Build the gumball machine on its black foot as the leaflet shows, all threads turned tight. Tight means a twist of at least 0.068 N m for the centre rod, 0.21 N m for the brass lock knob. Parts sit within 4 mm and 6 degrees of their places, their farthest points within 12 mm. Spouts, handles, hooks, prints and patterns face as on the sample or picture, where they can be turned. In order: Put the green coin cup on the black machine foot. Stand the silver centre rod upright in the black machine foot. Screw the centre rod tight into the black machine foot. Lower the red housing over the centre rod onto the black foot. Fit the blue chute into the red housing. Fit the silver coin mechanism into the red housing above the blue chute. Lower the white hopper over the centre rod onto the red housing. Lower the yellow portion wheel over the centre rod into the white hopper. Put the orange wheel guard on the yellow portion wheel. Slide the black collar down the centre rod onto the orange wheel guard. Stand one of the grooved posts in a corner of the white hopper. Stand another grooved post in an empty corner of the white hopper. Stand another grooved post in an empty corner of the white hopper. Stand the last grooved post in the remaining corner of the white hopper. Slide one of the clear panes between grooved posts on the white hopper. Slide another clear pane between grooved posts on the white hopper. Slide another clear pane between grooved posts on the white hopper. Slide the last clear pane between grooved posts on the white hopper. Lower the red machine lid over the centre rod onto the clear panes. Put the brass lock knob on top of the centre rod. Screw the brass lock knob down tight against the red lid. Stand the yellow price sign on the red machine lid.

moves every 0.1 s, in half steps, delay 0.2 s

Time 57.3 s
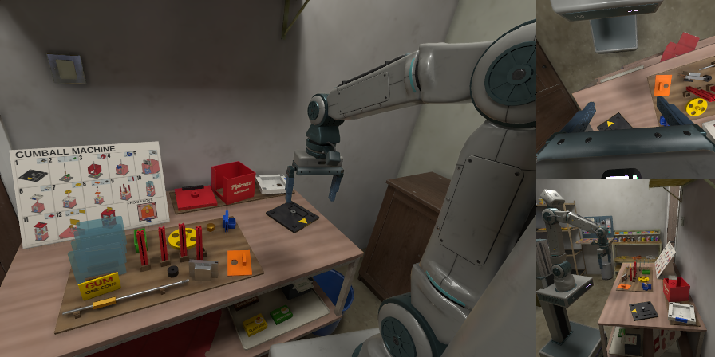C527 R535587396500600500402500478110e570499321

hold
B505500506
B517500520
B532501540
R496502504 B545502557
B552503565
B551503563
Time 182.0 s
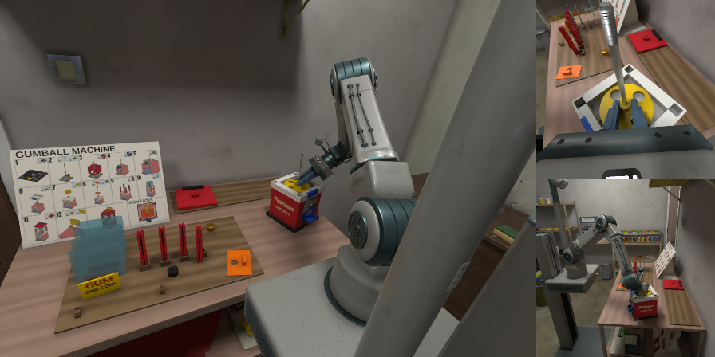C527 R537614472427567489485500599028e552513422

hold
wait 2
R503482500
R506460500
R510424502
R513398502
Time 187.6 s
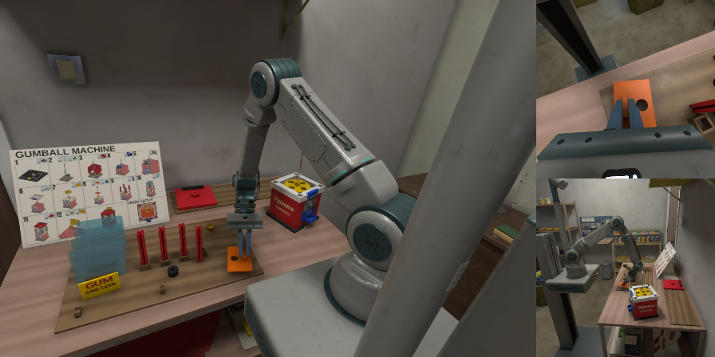C527 R495640401509580441401500485010e506513403

R510370510500504500500
R522372529500512500500e553426451
R537382547499520499500
R553400569499528499500
R562416585499534499500
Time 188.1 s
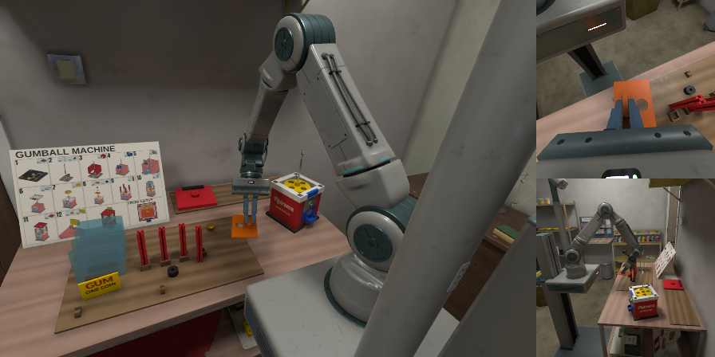C527 R499609406504581441400500493010e519493390

R569426592499538501500
R569430595499540501500
R570430593500538500500
R568430593500538500500
R568430593500538500500
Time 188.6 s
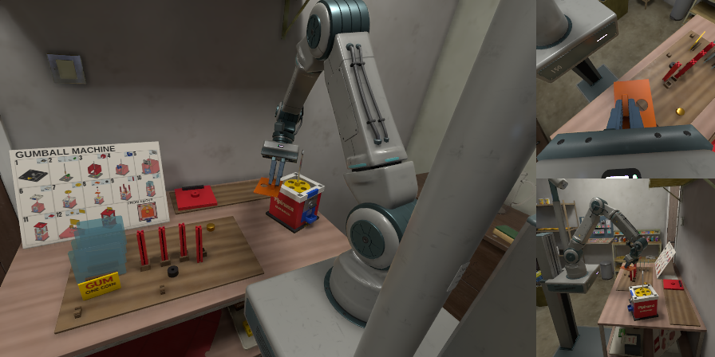C527 R516589429484580442403500526010e533489393

R568432593500538500500
R569432595500538500500
R569434592500538500500
R564442586500536500500
R557458576500532500500
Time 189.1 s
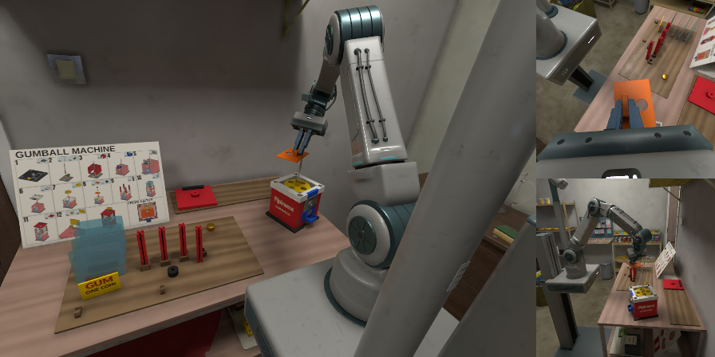C527 R533571453466580451418500557010e543492401

R540486556500522500500
R526516536500514500500
R511552517500508500500
R504582507e491526525
R499612501
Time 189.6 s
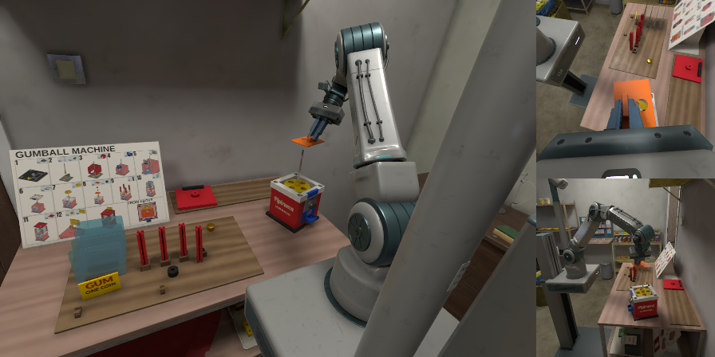C527 R543571466458580458430500571010e549498409

R499626501
R500624500
R503610500
R500580500
R499552501
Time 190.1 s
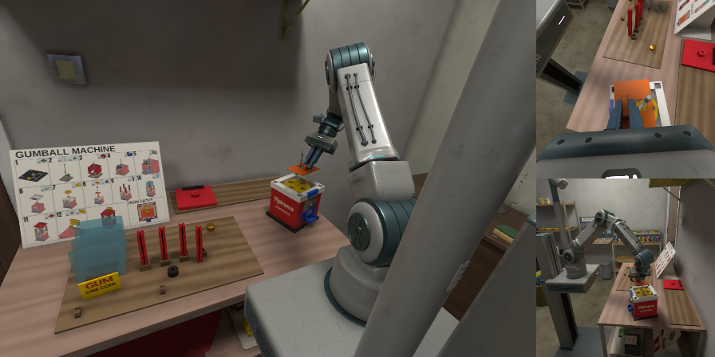C527 R543600466458580458430500571010e547508418

R500524500
hold
hold
hold
hold
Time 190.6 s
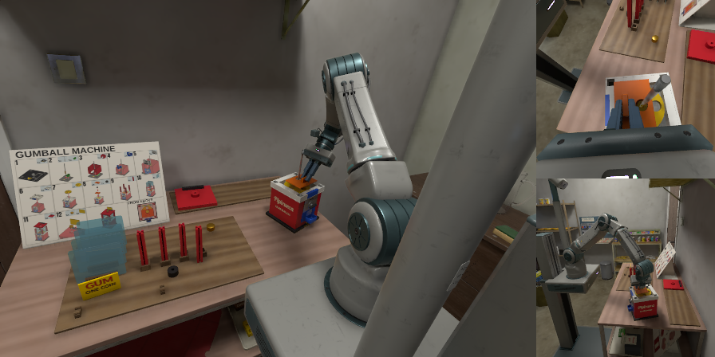C527 R543607466458580458430500571010e547511420

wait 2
R499502501
R499506501
R499510501
R500512500
R501512501
R500512500
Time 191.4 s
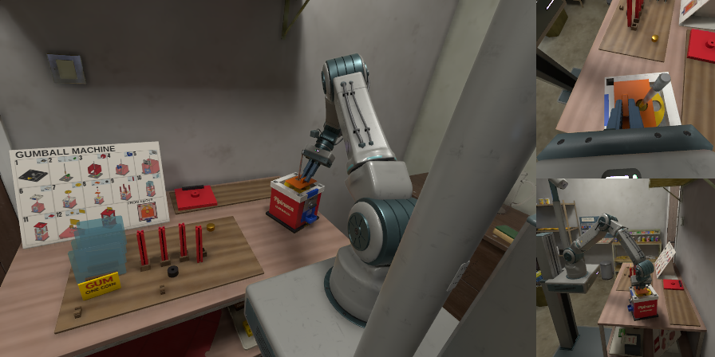C527 R543608466458580458430500571010e546512421

R500510500
R501510499
R501512499
R500512500
R500512500
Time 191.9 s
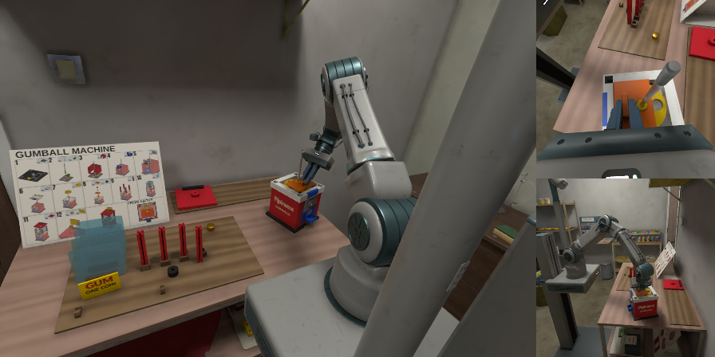C527 R543611466458580458430500571010e547514422

R500510500
R501510499
R500510500
R500500500
hold
